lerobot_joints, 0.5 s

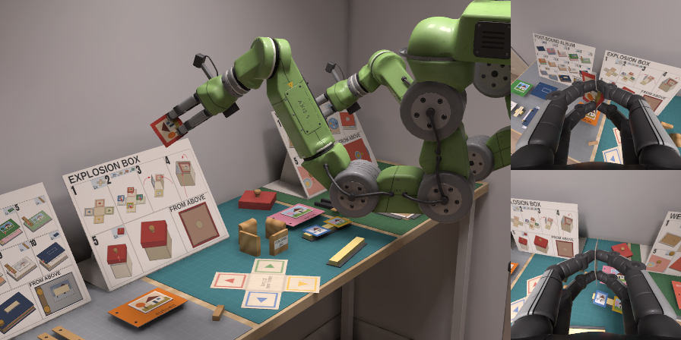R joints -3 -41 88 89 32 -97 118, 564 -159 349, 82 8 -57, 10 -99 0, 0, tips 19 -6 146, 18 6 146, -18 6 146, -18 -5 146. L joints 16 -11 85 78 42 -119 128, 588 338 439, 79 19 -58, 23 -97 -1, 0, tips 18 6 146, 18 -6 145, -18 -5 145, -18 6 146. Torso joints 729. Base. Camera -408 1472 833, 55 -77 -32, -82 -57 -1
{"right_j1.pos": -3.1, "right_j2.pos": -40.6, "right_j3.pos": 87.7, "right_j4.pos": 89.3, "right_j5.pos": 32.0, "right_j6.pos": -97.5, "right_j7.pos": 117.7, "right_grip.pos": 0, "right_thumb_x.pos": 18.5, "right_thumb_y.pos": -5.6, "right_thumb_z.pos": 145.6, "right_index_x.pos": 18.4, "right_index_y.pos": 6.1, "right_index_z.pos": 145.5, "right_middle_x.pos": -18.4, "right_middle_y.pos": 6.2, "right_middle_z.pos": 145.8, "right_ring_x.pos": -18.4, "right_ring_y.pos": -5.5, "right_ring_z.pos": 145.8, "left_j1.pos": 16.3, "left_j2.pos": -11.5, "left_j3.pos": 85.2, "left_j4.pos": 77.6, "left_j5.pos": 42.3, "left_j6.pos": -118.7, "left_j7.pos": 128.4, "left_grip.pos": 0, "left_thumb_x.pos": 18.2, "left_thumb_y.pos": 5.9, "left_thumb_z.pos": 146.1, "left_index_x.pos": 18.4, "left_index_y.pos": -5.7, "left_index_z.pos": 145.3, "left_middle_x.pos": -18.4, "left_middle_y.pos": -5.5, "left_middle_z.pos": 145.3, "left_ring_x.pos": -18.4, "left_ring_y.pos": 6.4, "left_ring_z.pos": 145.8, "t1.pos": 729.4, "forward.pos": 0.0, "left.pos": 0.0, "turn_left.pos": 0.0}

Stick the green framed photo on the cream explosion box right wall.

{"right_j1.pos": -3.1, "right_j2.pos": -41.2, "right_j3.pos": 87.9, "right_j4.pos": 90.1, "right_j5.pos": 32.2, "right_j6.pos": -97.7, "right_j7.pos": 117.8, "right_grip.pos": 0, "right_thumb_x.pos": 18.4, "right_thumb_y.pos": 6.1, "right_thumb_z.pos": 140.1, "right_index_x.pos": 18.4, "right_index_y.pos": -9.9, "right_index_z.pos": 137.5, "right_middle_x.pos": -18.4, "right_middle_y.pos": -11.8, "right_middle_z.pos": 135.8, "right_ring_x.pos": -18.4, "right_ring_y.pos": 11.5, "right_ring_z.pos": 136.8, "left_j1.pos": 16.5, "left_j2.pos": -12.1, "left_j3.pos": 85.6, "left_j4.pos": 78.3, "left_j5.pos": 42.6, "left_j6.pos": -119.0, "left_j7.pos": 128.6, "left_grip.pos": 0, "left_thumb_x.pos": 17.7, "left_thumb_y.pos": -9.1, "left_thumb_z.pos": 138.1, "left_index_x.pos": 18.4, "left_index_y.pos": 11.2, "left_index_z.pos": 136.4, "left_middle_x.pos": -17.4, "left_middle_y.pos": 9.4, "left_middle_z.pos": 138.2, "left_ring_x.pos": -18.4, "left_ring_y.pos": -9.5, "left_ring_z.pos": 137.9, "t1.pos": 729.4, "forward.pos": 30.8, "left.pos": 20.0, "turn_left.pos": -4.4}
